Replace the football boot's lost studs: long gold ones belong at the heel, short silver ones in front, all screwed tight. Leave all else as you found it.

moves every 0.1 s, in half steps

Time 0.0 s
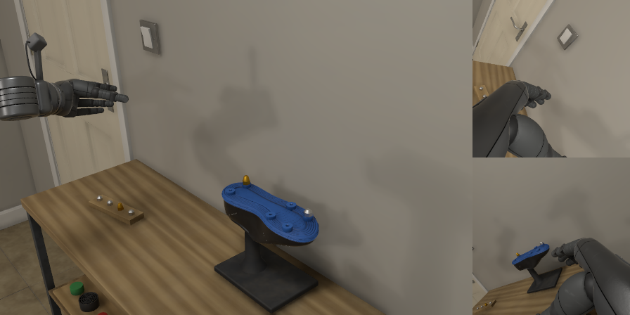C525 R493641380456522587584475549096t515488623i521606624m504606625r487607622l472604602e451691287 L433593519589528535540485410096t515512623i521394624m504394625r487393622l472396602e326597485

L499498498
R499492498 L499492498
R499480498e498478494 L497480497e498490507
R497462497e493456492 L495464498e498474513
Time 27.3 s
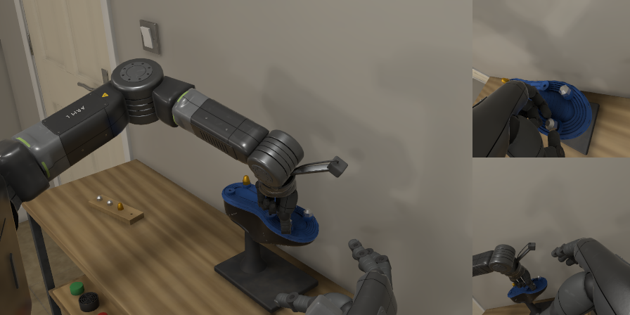C525 R521611387456522587584475549096t515488623i521606624m504606625r487607622l472604602e474655292 L516649475500600500493500400011t517471607i517435608m507456574r490460566l479461559e451584492

L498498501500502500500t500498500i500503500
L498498501500504500500t500499499i500501499
L496498501500506500500t501496498i501504498m500500499r500500499l500499499
L496498501500506500500t500496500i500503500m499500500r500500501l500499500
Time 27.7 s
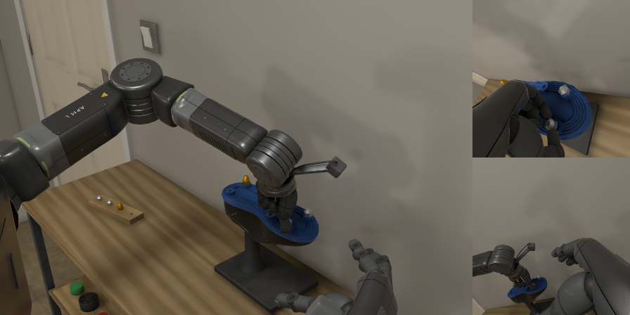C525 R521611387456522587584475549096t515488623i521606624m504606625r487607622l472604602e474655292 L516649475500600500490500400007t517469605i518438607m507456574r490460565l479461559e450584493

L496498501500508500500t500498499i500503499m500500499r500499500
L498498501500514500500t501496498i501505498m500500497r500499498l500500498
L499498503500546500500t501493496i502507496r500500497e471494525
L499498503500582500500i501506497m500500497r500500497l501500497
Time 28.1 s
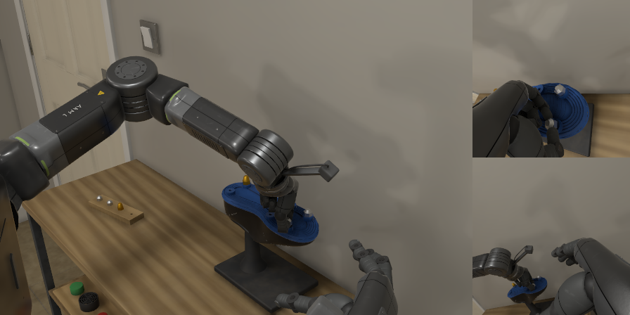C525 R521612387456522587584475549096t515488623i521606624m504606625r487607622l472604602e475655292 L516649475499600500469500405004t518467605i519440606m506456571r490460564l478461557e448583495

L499496503498604501500t501491497i501507497m500500497r500500497l501499498e427498558
L499498503498610501500i501508497m500500497r500500497l501499498
L501498502499608498500m500500497r500500497l500500498
L501498502499606498500t500493497i501507497m500500497r500500497l500500498e426522548
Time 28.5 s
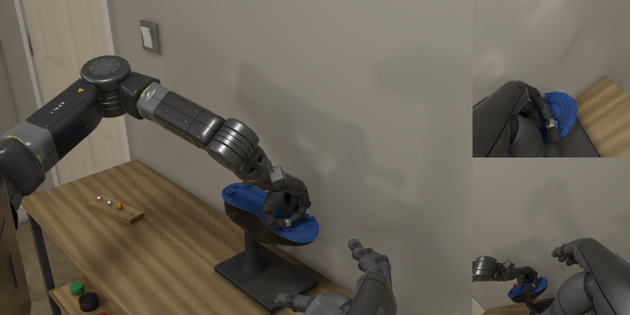C525 R521611387456522587584475549096t515488623i521606624m504606625r487607622l472604602e475655292 L516649475499600500413499451004t518467606i519440607m506456568r490460560l479460555e433585507

L501498502499602498500m500500497l500500498
L500498500497596499500t500495498i501505498m500500497r500499497l500499498
L502498499497588499500m500500497l500499498
L502498499499584498500t500496498i501504498m500499498
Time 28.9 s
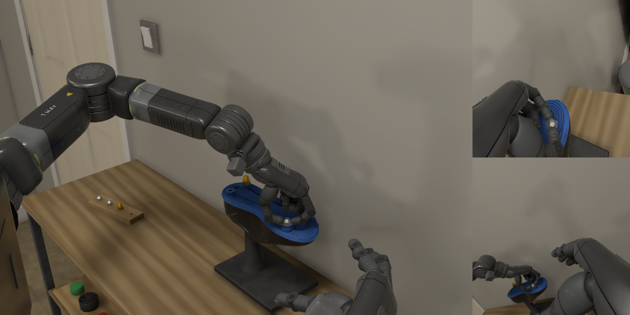C525 R521611387456522587584475549096t515488623i521606624m504606625r487607622l472604602e475655292 L517649475499600500401499514004t518467606i519440607m506456564r490459557l478459552e424589512

L502498499499582498500t500497499i500503499r500499499l500499499
Re500500500 L501498497500584500500e513544502
L501498497498586501500t500498499m500500501e530566496
Re500500500 L501498497498594501500i500502499r500499501l501501501
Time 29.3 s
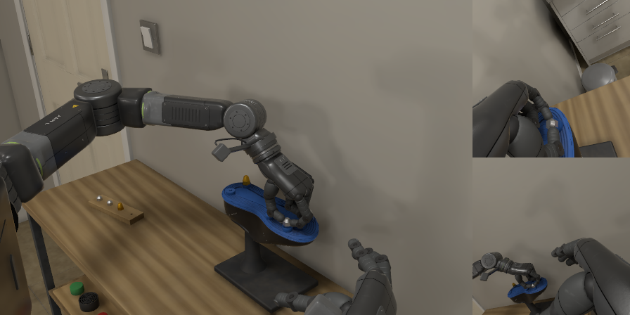C525 R521612387456522587584475549096t515488623i521606624m504606625r487607622l472604602e475655292 L517649475499600501425499566004t518467606i518440608m506455564r490458557l478458551e426598513

L501500496498602501500m500500502r500500501e564546471
L501498496497598499500t499499499m500500502r500500502l501501502
L498502494496584501500
L496498495498558501500
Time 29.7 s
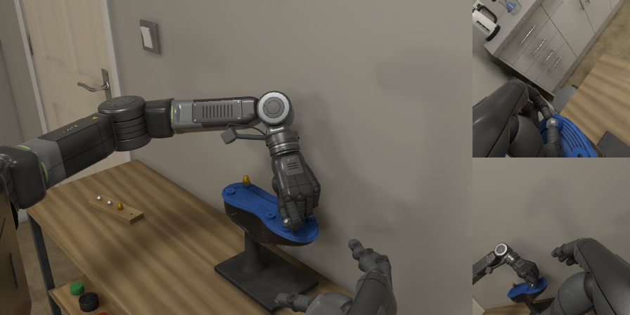C525 R521612387456522587584475549096t515488623i521606624m504606625r487607622l472604602e475655292 L518649475500600500478500597004t518467606i518440607m506456566r490458559l479459553e438604506

L497498497499530503500t500498499i501503498
L497498497r500500499l500500499
Li501504499m500500499
Lt500497499m500500498r499499498l500499499
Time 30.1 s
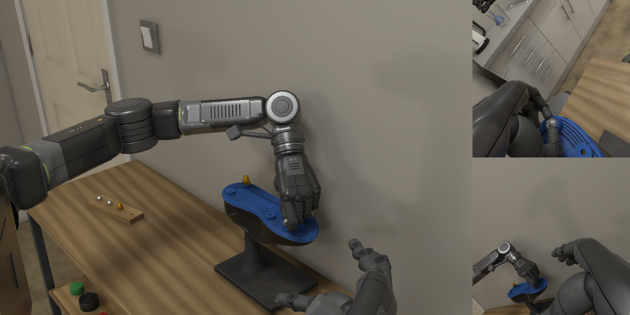C525 R521611387456522587584475549096t515488623i521606624m504606625r487607622l472604602e475655292 L517649474499600500485500599004t518467606i519440607m506456565r490458558l479459553e442605504

Li500503499r500499499
L497498497502498499500t500499499i500501499m500500501r500500501l501500500
L497498499502494499500t500501500i500499500l500501501
L497496499500484500500t500502500i500498500
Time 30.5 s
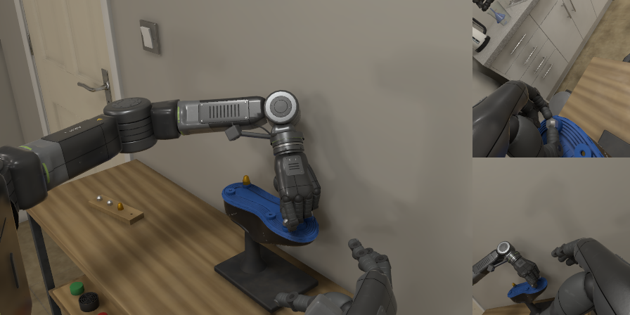C525 R521611387456522587584475549096t515488623i521606624m504606625r487607622l472604602e474655292 L517649474499600500482500598005t517467606i518439608m506456566r490458559l479459553e441605504

L497492499500470500500t500503501i500498500
L498494501500438500500t501503501i500497500e446488532
L499496503502408499500t501502500i500497500m500500501r500501501l501500501
L497496503501398497500t500502500m500501505r500500502l500500502e426468537
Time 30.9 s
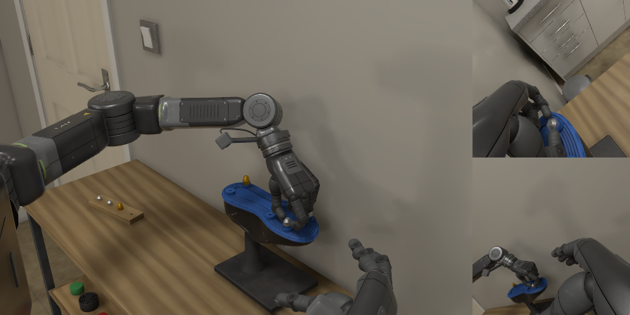C525 R521611387456522587584475549096t515488623i521606624m504606625r487607622l472604602e474655292 L517649475498600501440498580010t518471606i518436608m506456566r490458559l479460554e432603510

L496496501499402498500i499499500m500500506r500500502
L497496499499408498500i499499500m500500506r500500502
L497500499499412498500m500500504r500500502l500500502
Re502500499 L497496499499412498500m500500502e488472502
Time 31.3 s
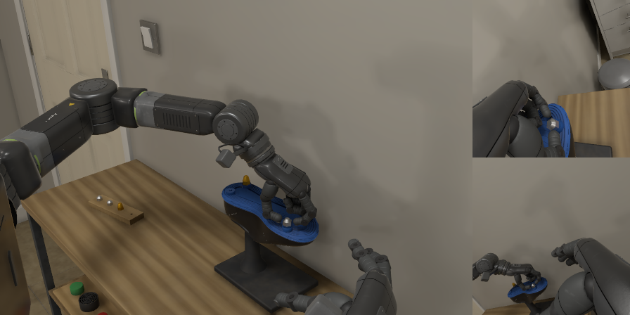C525 R521612387456522587584475549096t515488623i521606624m504606625r487607622l472604602e474655292 L517649475499600500404499528011t517472607i517435608m506456573r490458562l478460556e423597514

L496496499499412498500m500500501r500500502e502468495
L497496499502412499500r500500502l500500502
L497498499502408499500m500500501e536474481
L497498499500396500500r500500502
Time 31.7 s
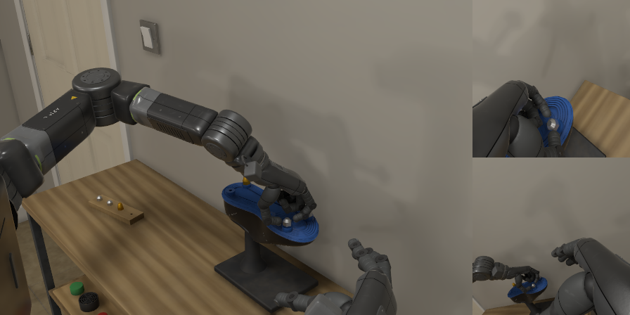C525 R521611387456522587584475549096t515488623i521606624m504606625r487607622l472604602e475655292 L517648475500600500406500467011t517472607i517435608m506456574r490458564l478460558e426592512

L496500499500386500500r500501501
L495500498503382501500r500501501l501501501e585482446
L497500497503382501500r500501501
L497500497503382501500e590496430
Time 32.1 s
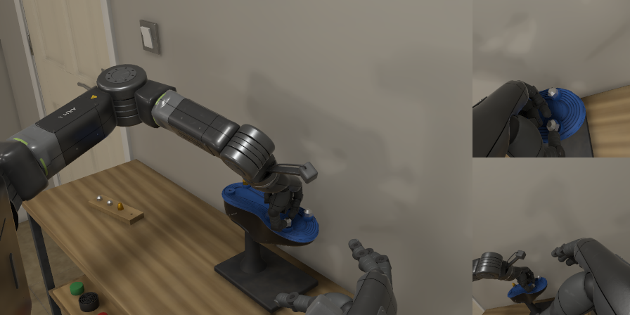C525 R521611387456522587584475549096t515488623i521606624m504606625r487607622l472604602e475655292 L516649475500600500458500409011t517472607i517435608m506456574r490459566l479460559e441588502

L494502496501384502500e583500428
L494500496501400502500e563482433
L494500496501424502500e544474444
L497496497501458502500
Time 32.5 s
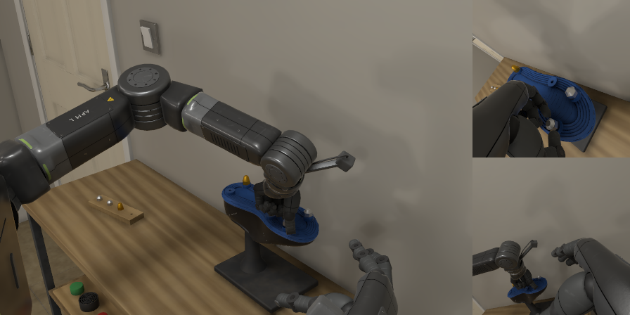C525 R521611387456522587584475549096t515488623i521606624m504606625r487607622l472604602e474655292 L516649474500600500519500402011t517472607i517435608m506456574r490460566l479461559e454586490

hold
hold
L496500501500500500500
hold
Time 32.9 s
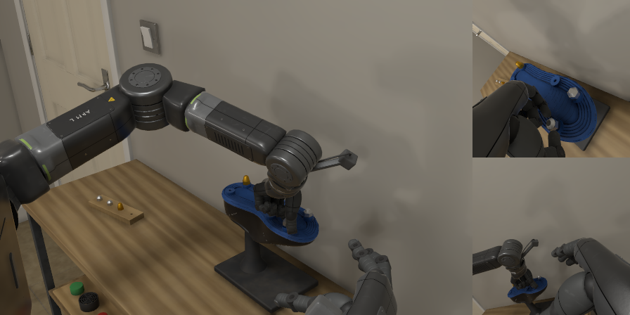C525 R521611387456522587584475549096t515488623i521606624m504606625r487607622l472604602e474655292 L516649474500600500522500402011t517472607i517435608m506456574r490460566l479461559e455585488

Lt500499500
L498498501t500495500i501505500
L498498501500502500500
L498498501500504500500t500498500i500501500
L498498501500506500500t500499499i500501499m500500499
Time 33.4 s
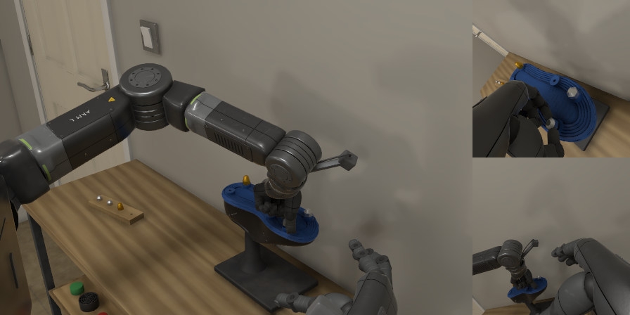C525 R521611387456522587584475549096t515488623i521606624m504606625r487607622l472604602e474655292 L516649474499600500520501402006t517468607i518438608m506456574r490460566l479461559e455585488

L499498503500506500500t501496497i501504497m500500497r500500497l500500498
L499498503500508500500t501492496i501508496
L499498503500536500500i501506497m500500497l501500497e481490517
L499498504497576499500t501491497i501507498m500500497r500500497
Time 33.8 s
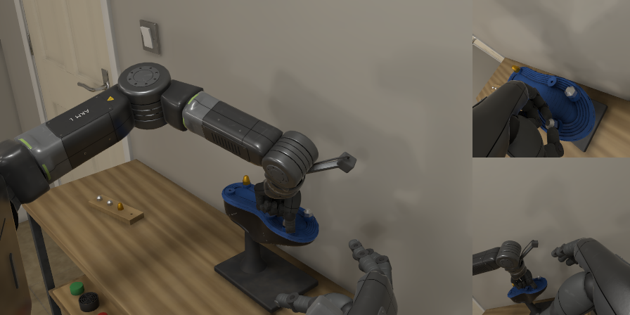C525 R521611387456522587584475549096t515488623i521606624m504606625r487607622l472604602e475655292 L516649474499600501509501400004t518467606i518440606m507456571r490460563l479461557e453584490

L499498504497606499500m500500497l501499498e433488562
L499498504498618501500t501491496m500500497r500500497l500500498
L501500504500620500500m500500497r500500497l500500498e415502566
L501500504500620500500t501493496i501505497m500500497l500500498
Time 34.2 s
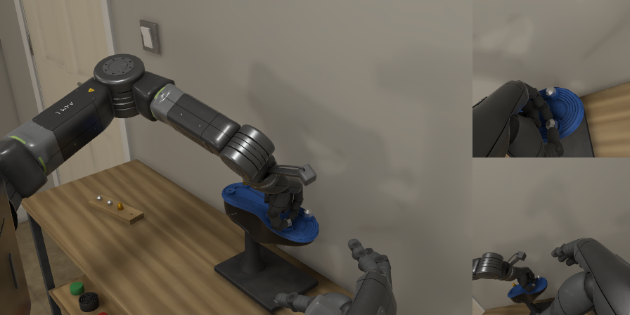C525 R521611387456522587584475549096t515488623i521606624m504606625r487607622l472604602e475655292 L516649475499600500437499422004t518467606i518441607m507456567r491460560l479460554e439583502

L501500502499614498500t501494497i501504498m500500497r500499497l500499498
L503500501499608498500i500503499m500500497l500499498e429524545
L502498499497600499500t500496498i500502499
L502498499497590499500m500499498r499499499l500499499
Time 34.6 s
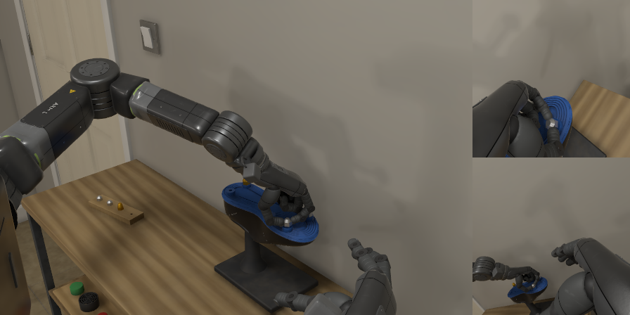C525 R521611387456522587584475549096t515488623i521606624m504606625r487607622l472604602e474655292 L517649475499600500401499486004t518467606i518440607m507456564r491459557l479459552e426587511

L502498499499584498500l500499499
L502498499499580498500r499499499
L503498497499580498500r500499499
Re502500499 L503498497498580501500t500495498i501504499e521554499
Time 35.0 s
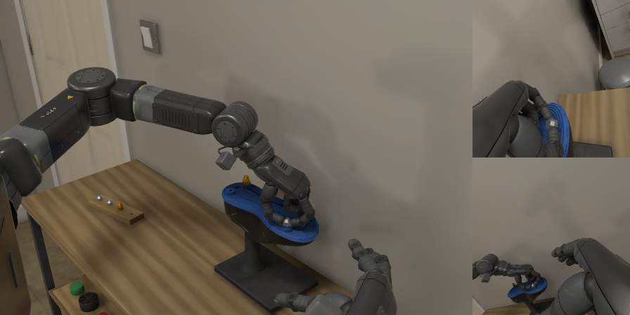C525 R521611387456522587584475549096t515488623i521606624m504606625r487607622l472604602e474655292 L517649475499600501409499541004t518467606i518440607m507455563r490458556l478458551e424592513

L503498497498584501500e533568492
L501498497498596501500r500499500e557572480
L501498496498604501500
L501498496498596501500
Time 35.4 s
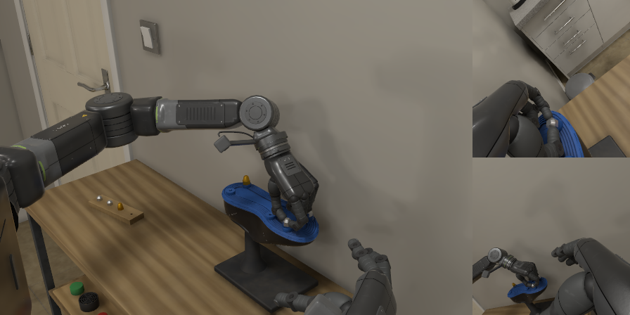C525 R521612387456522587584475549096t515488623i521606624m504606625r487607622l472604602e475655292 L518649475500600501451499587004t518467606i519440607m507455563r490457556l478458551e433605509

L499498496498576501500t499496499i500503499m500500501
L499498496498544501500r500500501l500500501
L497498497498518501500t499497499m500500502r500501501
Li500502499l501501501
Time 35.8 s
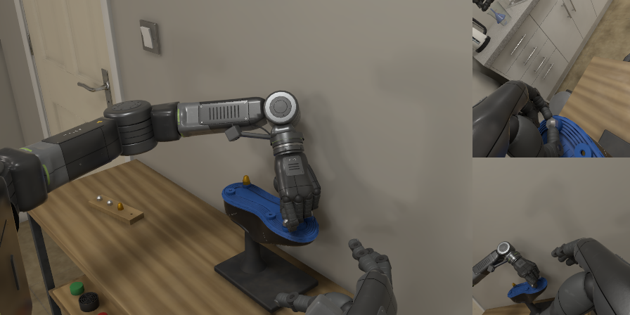C525 R521611387456522587584475549096t515488623i521606624m504606625r487607622l472604602e475655292 L517649474500600500484500599004t518467607i518440607m507455564r490457557l478458552e441606504

Lm500501502r500501501l501501501
L499498498r500500502l501501501
Lm500501502r500500502l500500502
Lt500498499i500502499m500500501r500500501l500500501
L499498498500498500500t500499500i500501500m500499500r500500499l500500499
L499498498500494500500t500501500i500499500m500499499
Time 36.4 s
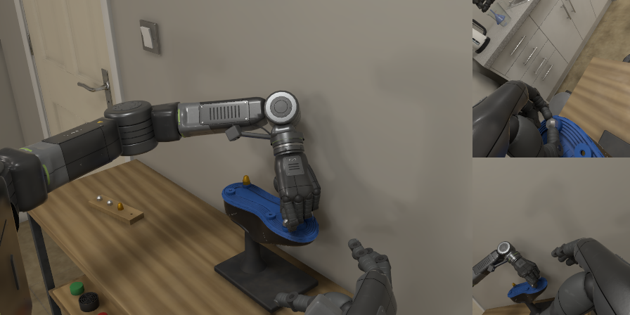C525 R521611387456522587584475549096t515488623i521606624m504606625r487607622l472604602e475655292 L517649474500600500484500599004t518467607i518440607m507456566r490458559l478459553e441606504

L499494498500484500500t500501500i500498500m500500499
L498492501500468500500t500502500i500497500
L499492503502434499500t500503500i500497500
L496496501502406499500e426482541
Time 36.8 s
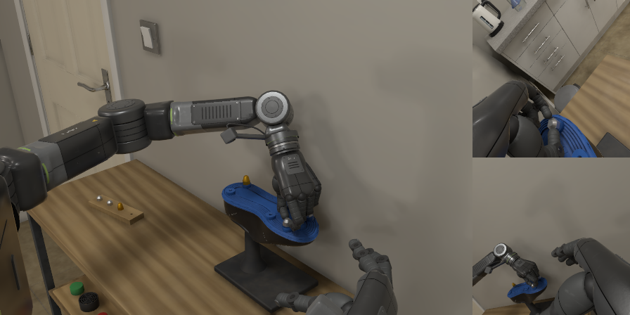C525 R521612387456522587584475549096t515488623i521606624m504606625r487607622l472604602e475655292 L518648475499600500461499592008t518469607i518437607m507456565r490458558l478459552e436606508

L494496502500396500500i500498500m500500504r500501503l500501503
L496496501499402498500m500500506r500503503l500501504
L498498501499406498500i499499500m500500506r500501506l500501503
L497498499499410498500m500500505l500500502
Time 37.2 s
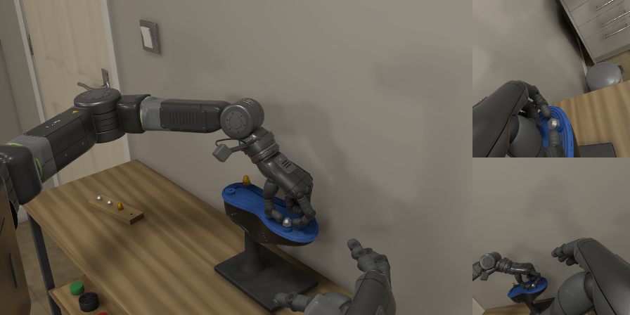C525 R521611387456522587584475549096t515488623i521606624m504606625r487607622l472604602e474655292 L517648475499600500411499546011t518471607i518435608m507456571r490460561l478460556e424601513

L497496499500412500500l500500502
L496496499500410500500r500500502
L496498499502404499500r500500502l501500502
L497498497502396499500
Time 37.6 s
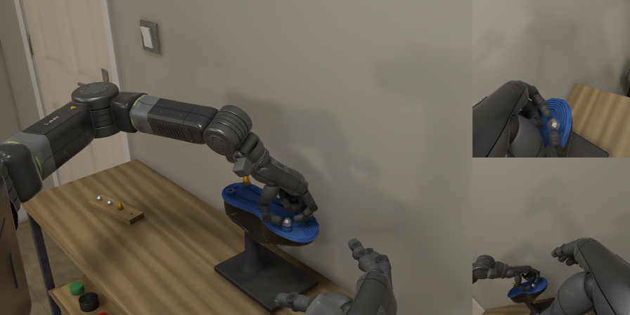C525 R521611387456522587584475549096t515488623i521606624m504606625r487607622l472604602e475655292 L517648475499600500401499486011t518471607i517435608m507456573r490460565l478461558e425599513

L497500499502390499500l500500502
L497500499502384499500l500500501e581484454
L495500498500382500500m500500501
L495500498503382501500
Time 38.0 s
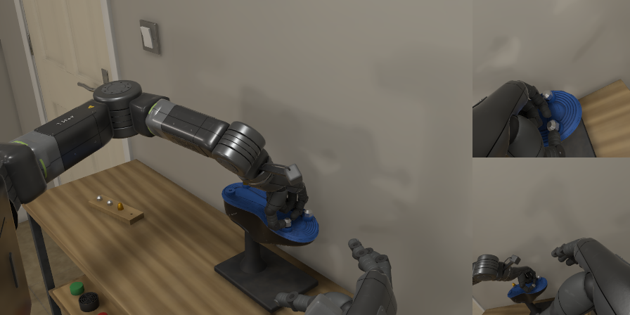C525 R521611387456522587584475549096t515488623i521606624m504606625r487607622l472604602e474655292 L517649475501600499440500420011t518471607i517435608m507456574r490459566l478461559e439597505

L494502496501382504500e587486429
L496502495501390504500e576462426
Re500498500 L497498497501408502500e555452434
L495496498501438502500e534464454
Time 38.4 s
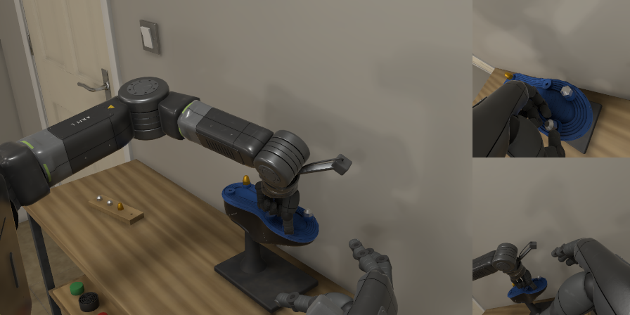C525 R521611387456522587584475549096t515488623i521606624m504606625r487607622l472604602e474654292 L516649475500600500509500400011t518471607i517435608m507456574r490459566l479460559e453591492

L496496499501470502500
hold
L496498501500498500500
L498500501
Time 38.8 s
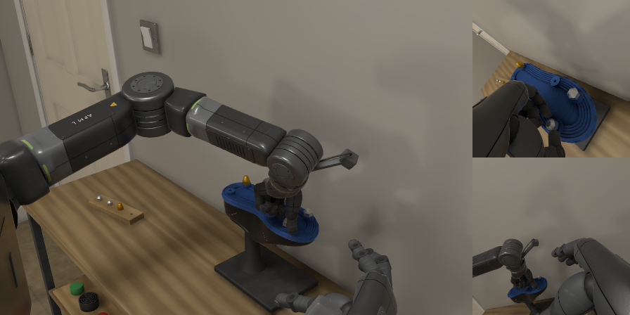C525 R521611387456522587584475549096t515488623i521606624m504606625r487607622l472604602e474654292 L516649475499600500522500403011t518471607i517435608m507456574r490459566l479460559e455589489

hold
Lt500497499i500503500
L497498499500502500500t500495499i501505500e497490499
L498498501500504500500t500498500i500501500e499484496
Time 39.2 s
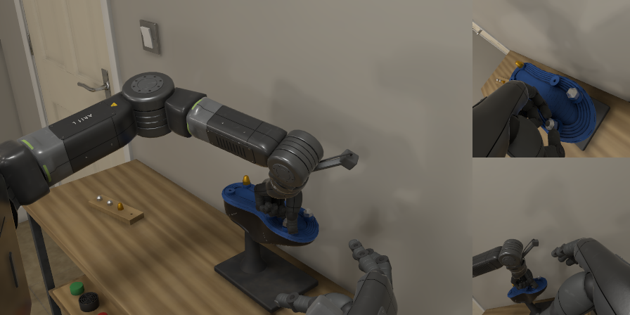C525 R521612387456522587584475549096t515488623i521606624m504606625r487607622l472604602e474655292 L516649474499600500522500403007t518469606i518437608m507456574r490459566l479460559e455589489

L496498501500506500500t500497499i500502499m500500499r500500499e496484499
L496498501500506500500t500495498i500504498m500500497r500500497l500500498e497488499
L496498501500508500500t501491496i502508496l501500497e494488502
L498498501500516500500i501506497m500500497r500500497
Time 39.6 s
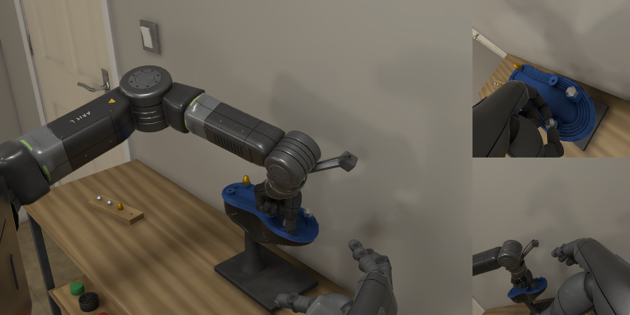C525 R521611387456522587584475549096t515488623i521606624m504606625r487607622l472604602e475655292 L516649474499600500518500402004t518467606i518440607m507456572r490459564l479460558e455586489

L499496503500550500500t500491496i501507497m500500497r500500497l501499498
L499498504500590500500m500500497l500500498
L500498506497614499500m500500497r500500497l500500498
L500498506497620499500t501492496m500500497l500500498
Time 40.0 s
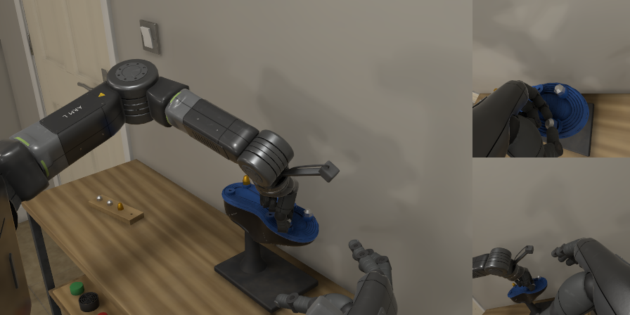C525 R521611386456522587584475549096t515488623i521606624m504606625r487607622l472604602e474655292 L516649475499600500466500406004t517466606i518440607m507456568r491460561l479460555e446585498

L499498504498620501500i501506497m500500497r499500497l500499498
L501498504500618500500t501493497m500500497l500499498
L503498501499612498500t501494497i501505498m500500497r500499498l500499498e420522550
L503498501499604498500i501504498r500499498l500499498
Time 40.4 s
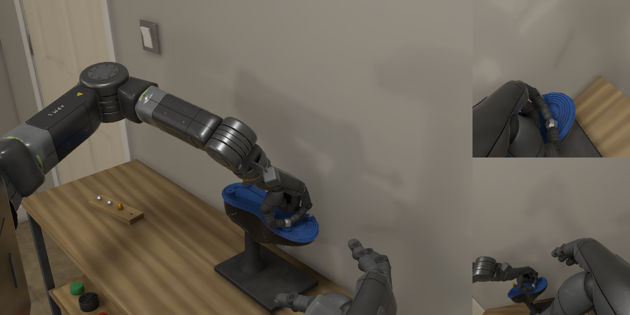C525 R521611387456522587584475549096t515488623i521606624m504606625r487607622l472604602e475655292 L516649475499600500409499459004t518467606i518440607m507456565r490459558l478459552e430589509

L503498501497598499500m500499498
L502498499497590499500t500495498r500499499e471514515
L502498499497584499500r500498499
L502498499499582498500
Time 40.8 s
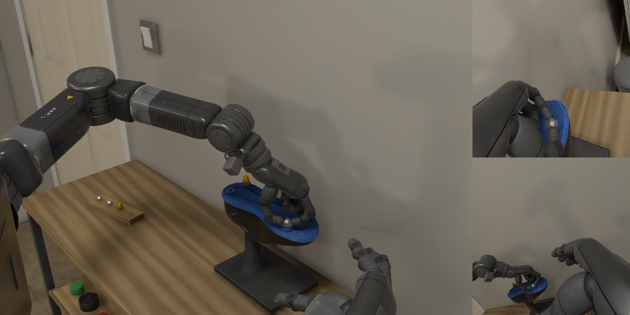C525 R521611387456522587584475549096t515488623i521606624m504606625r487607622l472604602e475655292 L517649475499600501402499522004t518467606i518440607m507455563r490458556l478458551e423592513

Re498500501 L503496497497582499500e515540499
L503496497497584499500e528556494
L501496497498592501500e545570484
L501498496498604501500i500503499
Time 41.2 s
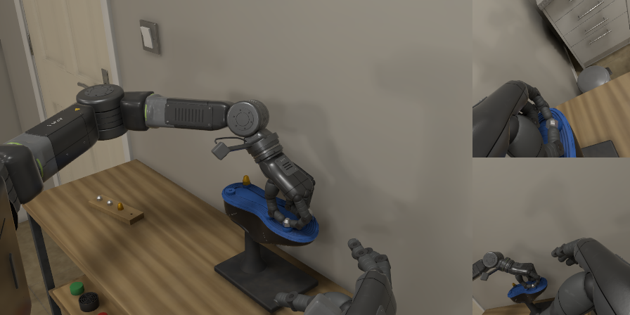C525 R521611387456522587584475549096t515488623i521606624m504606625r487607622l472604602e475655292 L517649475500600501431499572004t519467606i519440607m507455563r490457556l478458551e428602512

L501498496498602501500t499496498
L500498494498586501500
L499498496498556501500
L499498496
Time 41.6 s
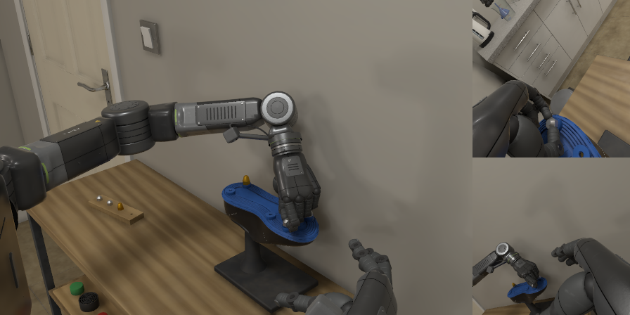C525 R521612387456522587584475549096t515488623i521606624m504606625r487607622l472604602e474655292 L518649475500600500482500598004t518467606i518440607m507455563r490457556l478458551e441606505

hold
hold
Lt500498499i501502499
L499496498500496500500t500499500i500501500
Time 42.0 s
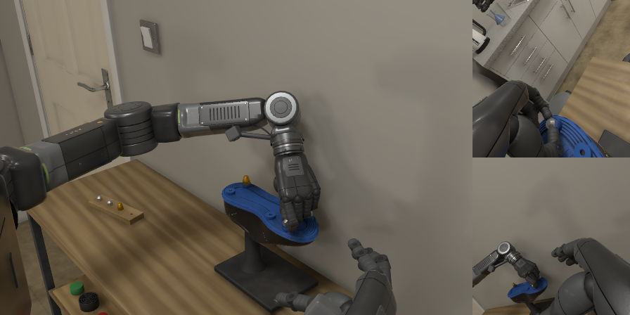C525 R521611387456522587584475549096t515488623i521606624m504606625r487607622l472604602e474655292 L517649474500600500485500599004t518467606i518440607m507455563r490457556l478458551e441606504

L499494498500486500500t500501500i500499500
L497492499500470500500t500501500i499498500
L498492501501438502500t500502501i500497500
L496494501501406502500t500503501i500497500
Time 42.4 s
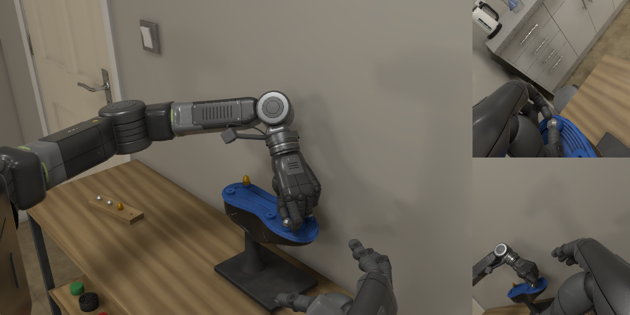C525 R521612387456522587584475549096t515488623i521606624m504606625r487607622l472604602e474655292 L518649475499600500463499593007t518468607i518438607m507455563r490457556l478458551e436606507

L496496501500396500500t500503501e425480540
L496496501501402497500t500502499
L496498501501406497500i500499500m500501505r500501502l500501501
L497498499499408498500t499500499m500502507r500502506l501502505
